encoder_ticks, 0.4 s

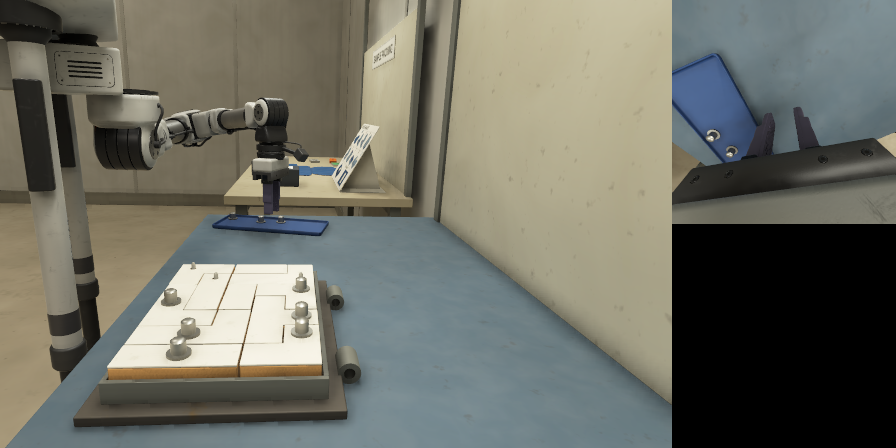R joints -69 92 77 140 78 96 -32, 544 -9 86, 0 -1 -100, -64 -76 1, 28. Torso joints 607. Base. Camera 243 -1010 316, 42 87 -25, 91 -42 3
1266,3098,2922,3640,2937,3141,1683,28,607,0,0,2048

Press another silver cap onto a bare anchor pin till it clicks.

1081,3085,2958,3587,2977,3139,1925,28,606,0,0,2048
